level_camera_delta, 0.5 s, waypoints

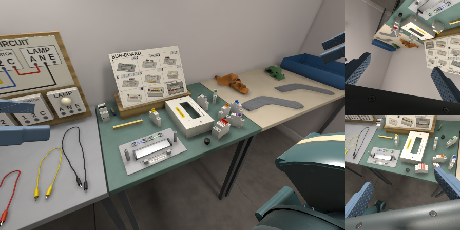R 340 94 353, -58 67 46, 62 0 79, 110. L -230 160 197, 63 49 60, -73 11 68, 110. Base. Head -31 38. Camera 548, 0 61 79, 100 0 0

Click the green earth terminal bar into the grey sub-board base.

R500500500 L500500500 B516484496
